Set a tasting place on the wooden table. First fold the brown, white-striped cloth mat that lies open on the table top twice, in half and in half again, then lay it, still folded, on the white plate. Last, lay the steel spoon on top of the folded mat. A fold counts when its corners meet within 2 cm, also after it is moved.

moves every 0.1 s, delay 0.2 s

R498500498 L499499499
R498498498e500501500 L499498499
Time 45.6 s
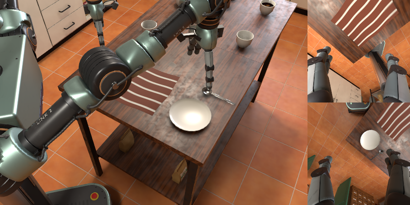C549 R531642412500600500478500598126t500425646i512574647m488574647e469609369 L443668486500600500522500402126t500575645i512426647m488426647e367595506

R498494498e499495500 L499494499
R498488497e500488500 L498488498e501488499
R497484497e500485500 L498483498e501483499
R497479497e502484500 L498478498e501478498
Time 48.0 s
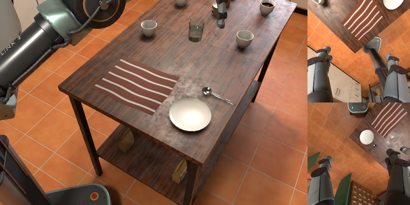C549 R531591411500600500478500598126t500425646i512574647m488574647e469561369 L443616486500600500522500402126t500575645i512426647m488426647e367545505

hold
hold
hold
hold
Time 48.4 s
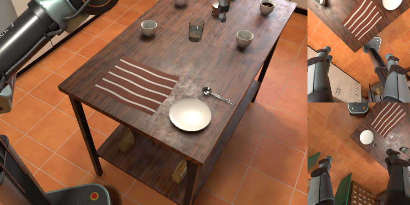C549 R531588412500600500478500598126t500425646i512574647m488574647e469555369 L443614486500600500522500402126t500575645i512426647m488426647e367541507

hold
L499499498
L500500497499500499500
L501503495497499499500
L503505493496499499500
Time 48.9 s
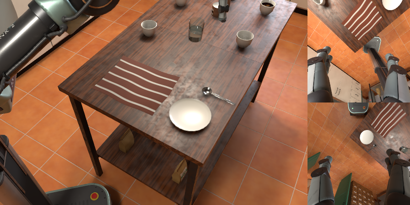C549 R531588412500600500478500598126t500425646i512574647m488574647e469556369 L443614486500600499522499402126t500575645i512426647m488426647e367541506

L505508492495498499500
L506509490493498498500
L507511488491497497500
L508513486490496497500
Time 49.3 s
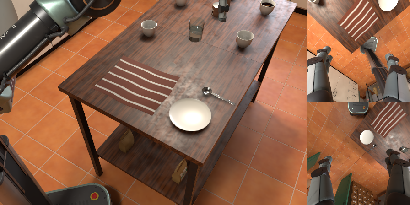C549 R531588412500600500478500598126t500425646i512574647m488574647e469556369 L445617484501600493524493403126t500575645i512426647m488426647e369542508

L509515485489496498500
L510515483488495498500
L511516481486494497500
L512517479484492497500
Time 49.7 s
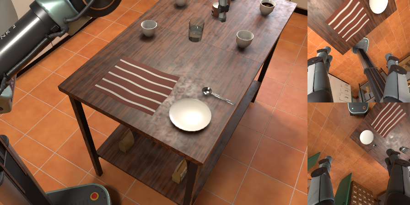C549 R531588412500600500478500598126t500425646i512574647m488574647e469556369 L450623478505598479528478407126t500575645i512426647m488426647e371550513

L513518478483491497500
L512517479483490498500
L512517478482489499500
L513517477480487499500
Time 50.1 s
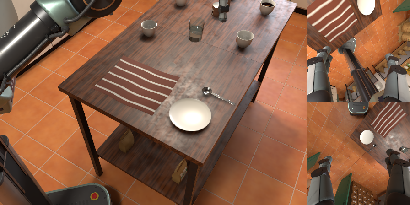C549 R531588412500600500478500598126t500425646i512574647m488574647e469556369 L456630469512590458537456418126t500575645i512426647m488426647e374561518

L513517478480485499500
L513517480479483500500
L513517482478482501500
L512518485477480502500
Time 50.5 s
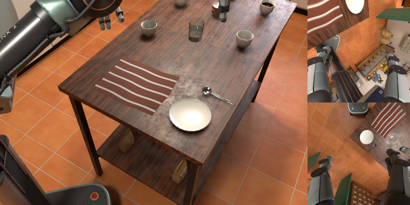C549 R531588412500600500478500598126t500425646i512574647m488574647e469556369 L462637460523575438551436442126t500575645i512426647m488426647e375574522

L511518488477479504500
L510519490477477505500
L509520494477476506500
L508523499476474507500
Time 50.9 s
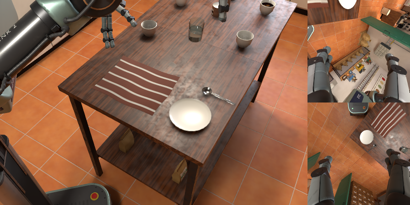C549 R531588412500600500478500598126t500425646i512574647m488574647e469556369 L468645454541553425565426483126t500575645i512426647m488426647e372593523

L506526504476472508500
L504528509476470510500
L505524515475467511500
L510513523473465511500
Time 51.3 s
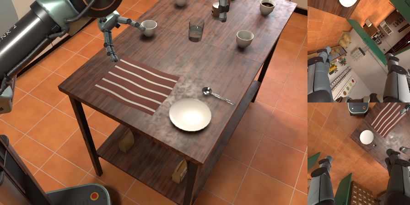C549 R531588412500600500478500598126t500425646i512574647m488574647e469556369 L473655455564533431569437534126t500575645i512426647m488426647e363612517

L514503530474464511500
L514500534475466511500
L509504536475466512500
L502510538475466512500
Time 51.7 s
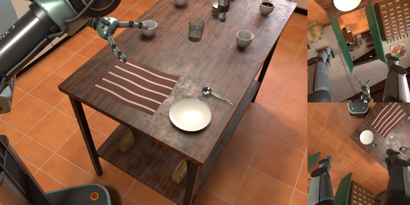C549 R531588411500600500478500598126t500425646i512574647m488574647e469556369 L478660466588524459547469583126t500575645i512426647m488426647e354622510

L495516538476466513500
L487521538476465513500
L480525535477466514500
L474528533479466514500
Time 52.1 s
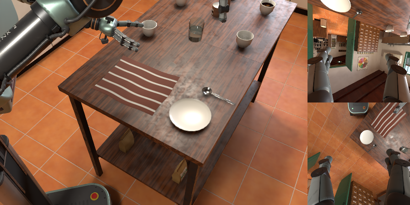C549 R531588412500600500478500598126t500425646i512574647m488574647e469556369 L479666483594533494503508600126t500575645i512426647m488426647e352623509

L471529532483467515500
L469528531487469515500
L468526527491472516500
L465526523492473518500
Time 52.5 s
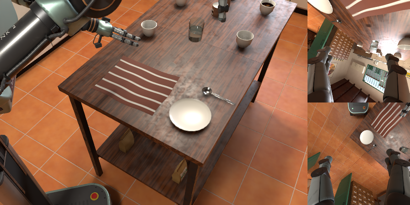C549 R531588412500600500478500598126t500425646i512574647m488574647e469556369 L469679498580554525454531583126t500575645i512426647m488426647e349624507

L463524516492476519500
L460523510492478520500
L458521504492480520500
L458518498492482520500
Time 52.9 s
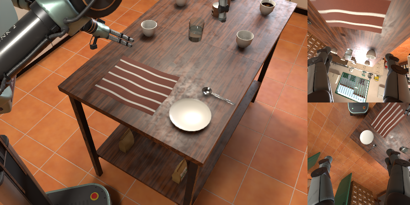C549 R531588412500600500478500598126t500425646i512574647m488574647e469556369 L454690507551575542421523556126t500575645i512426647m488426647e349628505

L458514493491484520500
L458511489491486521500
L460506487492488520500
L461503484492489520500
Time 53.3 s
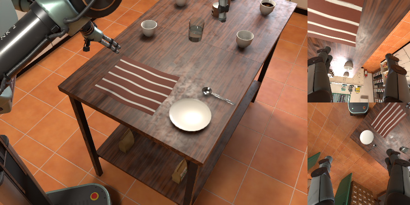C549 R531588412500600500478500598126t500425646i512574647m488574647e469556369 L436698506517590540406503533126t500575645i512426647m488426647e350631503

L464500483491491520500
L468499482490494520500
L481499486489499516500
L501501494488506509500
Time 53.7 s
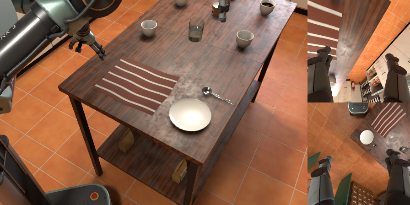C549 R531588412500600500478500598126t500425646i512574647m488574647e469556369 L418700499482595527405476520126t500575645i512426647m488426647e352635500

L518503502488510501500
L525504506490510496500
L526504507492510495500
L524502507494509494500
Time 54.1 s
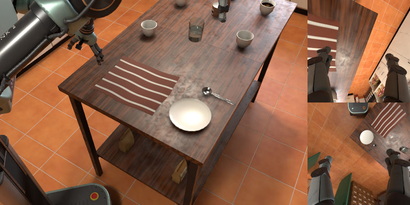C549 R531588411500600500478500598126t500425646i512574647m488574647e469556369 L421701498477596515409474533126t500575645i512426647m488426647e355637500

L522501506495508494500
L519500505496507495500
L516500505496506495500
L513499504497505496500
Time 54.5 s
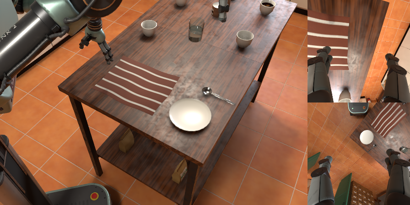C549 R531588412500600500478500598126t500425646i512574647m488574647e469556369 L432703501486599508412484546126t500575645i512426647m488426647e360638501

L511498504498504496500
L508498502499503497500
L505498501499502498500
hold
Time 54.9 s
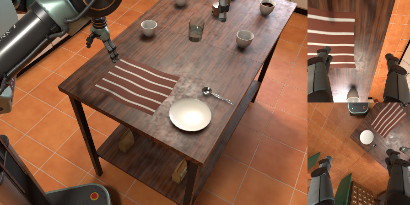C549 R531588412500600500478500598126t500425646i512574647m488574647e469556369 L438703503492600505415491552126t500575645i512426647m488426647e363639502

hold
L499499499
hold
hold
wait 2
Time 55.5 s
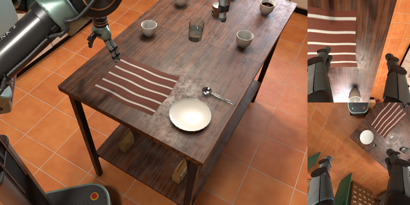C549 R531588412500600500478500598126t500425646i512574647m488574647e469556369 L439703503493600504416492553126t500575645i512426647m488426647e363639502

L498498498
L498497497
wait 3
L499508501t500494500i500506500m500506500
L499516503t500488500i500512500m500512500
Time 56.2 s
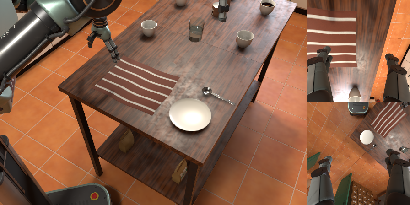C549 R531588412500600500478500598126t500425646i512574647m488574647e469556369 L438702503493600504416492553126t500575645i512426647m488426647e363638503

L499521504t500488500i500512500m500512500
L499521504t500490500i500511500m500511500
L499522503t500493500i500511500m500511500
L500521503t500495500i500511500m500511500
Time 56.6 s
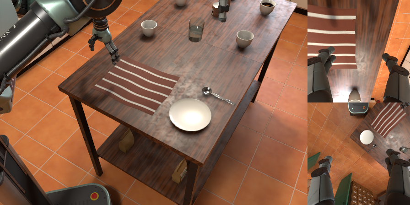C549 R531588412500600500478500598126t500425646i512574647m488574647e469556369 L438709505493600504416492553108t500564646i512438647m488438647e363644498

L500521503t500495500i500504500m500504500
L499520503t500494500i500504500m500504500
L499519503t500495500i500499500m500499500
L499518502t500498500i500506500m500506500
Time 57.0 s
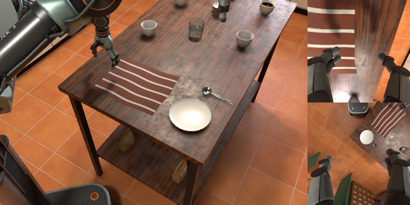C549 R531588412500600500478500598126t500425646i512574647m488574647e469556369 L439718506493600504416492553092t500557646i512448647m488448647e364648493

L500517501501500499500i500502500m500502500
L499515500t500499500i500500499m500500499
L499514499t500490500i500506500m500506500
L499513499t500497500i500501500m500501500
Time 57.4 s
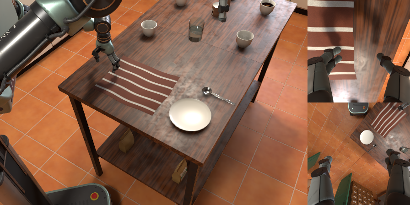C549 R531588412500600500478500598126t500425646i512574647m488574647e469556369 L439726508493600504416492553086t500554646i512451647m488451647e366652489

L499508498t500495500i500505500m500505500
L497503500t500503499i500497500m500497500
L492503505500500501500i500496500m500496500
L484502510499500502500i500495500m500495500
